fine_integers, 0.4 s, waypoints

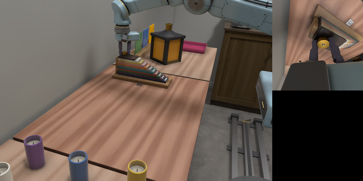R 770 -49 121, 0 0 -100, -75 -66 0, 27. Base. Camera 357 951 459, 28 -85 -44, -94 -34 5
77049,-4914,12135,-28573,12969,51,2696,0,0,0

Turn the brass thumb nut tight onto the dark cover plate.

77324,-6019,12027,-20552,23780,139,1730,0,17,2
